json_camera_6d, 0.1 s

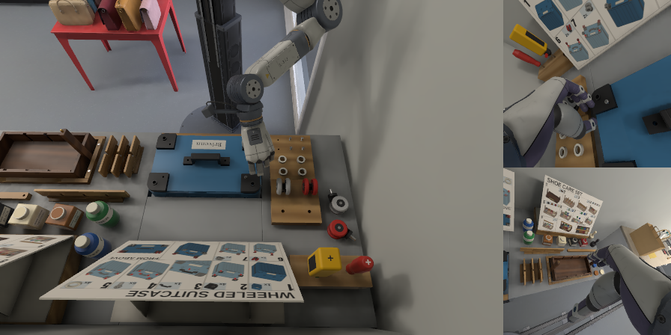R -434 -375 499, -1 49 87, -63 68 -38, 96, tips 15 -12 123, 21 106 124, 4 106 125, -13 107 122, -28 104 102. L 9 -8 744, 9 47 88, -21 -85 48, 18, tips 15 -30 124, 24 -64 125, 7 -64 126, -10 -40 66, -22 -39 60. Base. Camera 723, 1 -49 -87
{"right": {"position": [-0.434, -0.375, 0.499], "rotation": [0.777, 0.554, -0.298, -0.630, 0.676, -0.383], "gripper": 0.096, "thumb": [0.015, -0.012, 0.123], "index": [0.021, 0.106, 0.124], "middle": [0.004, 0.106, 0.125], "ring": [-0.013, 0.107, 0.122], "little": [-0.028, 0.104, 0.102]}, "left": {"position": [0.009, -0.008, 0.744], "rotation": [-0.974, 0.227, -0.016, -0.207, -0.854, 0.477], "gripper": 0.018, "thumb": [0.015, -0.030, 0.124], "index": [0.024, -0.064, 0.125], "middle": [0.007, -0.064, 0.126], "ring": [-0.010, -0.040, 0.066], "little": [-0.022, -0.039, 0.060]}, "base": [0.000, 0.000, 0.000]}

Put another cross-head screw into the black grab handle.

{"right": {"position": [-0.434, -0.376, 0.498], "rotation": [0.777, 0.555, -0.298, -0.630, 0.675, -0.384], "gripper": 0.096, "thumb": [0.015, -0.012, 0.123], "index": [0.021, 0.106, 0.124], "middle": [0.004, 0.106, 0.125], "ring": [-0.013, 0.107, 0.122], "little": [-0.028, 0.104, 0.102]}, "left": {"position": [0.051, -0.039, 0.760], "rotation": [-0.953, 0.301, -0.018, -0.275, -0.843, 0.463], "gripper": 0.019, "thumb": [0.015, -0.030, 0.124], "index": [0.024, -0.064, 0.125], "middle": [0.007, -0.064, 0.125], "ring": [-0.010, -0.040, 0.066], "little": [-0.021, -0.039, 0.060]}, "base": [0.000, 0.000, 0.000]}
